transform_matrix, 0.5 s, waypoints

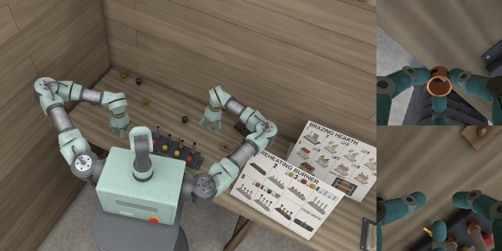R 515 -220 990, -1 0 -100, -100 1 1, 36, tips 0 -26 146, 23 13 146, -23 13 147. L 373 211 987, 1 1 -100, 86 -51 0, 24, tips 0 21 147, 18 -10 147, -16 -9 146. Base. Camera -409 -138 2232, 59 2 -81, 17 -98 10
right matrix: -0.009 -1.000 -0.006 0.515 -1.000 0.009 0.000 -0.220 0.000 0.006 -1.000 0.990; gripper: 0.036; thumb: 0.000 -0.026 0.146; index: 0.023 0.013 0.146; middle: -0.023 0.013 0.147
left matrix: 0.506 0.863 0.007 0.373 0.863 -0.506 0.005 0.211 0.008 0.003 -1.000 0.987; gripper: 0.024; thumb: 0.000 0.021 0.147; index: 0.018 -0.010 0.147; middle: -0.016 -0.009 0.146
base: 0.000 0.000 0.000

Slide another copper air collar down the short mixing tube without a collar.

right matrix: -0.009 -1.000 -0.006 0.515 -1.000 0.009 0.001 -0.220 -0.001 0.006 -1.000 0.990; index: 0.022 0.013 0.146; middle: -0.022 0.013 0.147
left matrix: 0.366 0.931 0.001 0.380 0.931 -0.366 -0.001 0.072 -0.001 0.002 -1.000 1.011; gripper: 0.009; thumb: 0.000 0.012 0.144; index: 0.008 -0.003 0.142; middle: -0.007 -0.004 0.142
base: 0.000 0.000 0.001
